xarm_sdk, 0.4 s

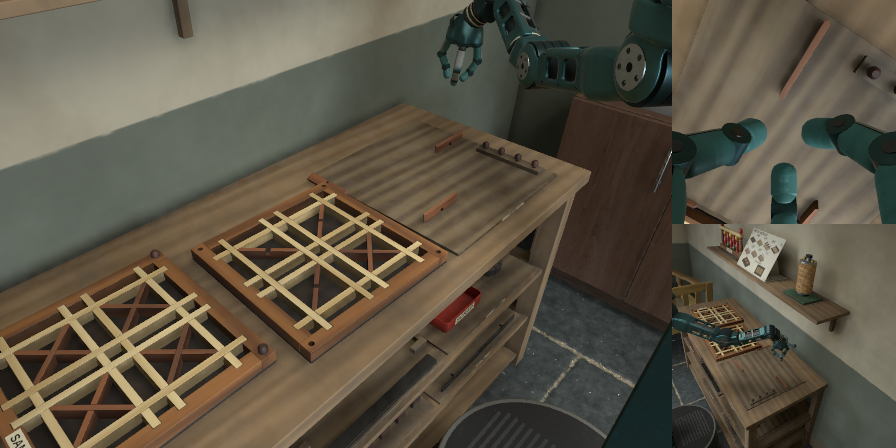R 631 -356 229, 12 0 -99, -99 -1 -12, 28, tips 0 -22 152, 19 11 152, -19 11 152. Base. Camera -98 803 745, 57 -56 -60, -70 -71 0
arm.set_servo_cartesian([630.9, -356.4, 228.7, -173.0, -0.1, -89.3])
arm.set_gripper_position(162)
arm.move_thumb(0.0, -22.2, 152.5)
arm.move_index(19.5, 11.2, 152.1)
arm.move_middle(-19.5, 11.2, 152.3)
base.move(0.0, 0.0, 0.0)

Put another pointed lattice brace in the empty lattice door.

arm.set_servo_cartesian([631.0, -355.7, 211.9, -173.0, -0.1, -89.3])
arm.set_gripper_position(166)
arm.move_thumb(0.0, -22.4, 152.2)
arm.move_index(20.0, 11.0, 152.2)
arm.move_middle(-20.0, 11.4, 152.4)
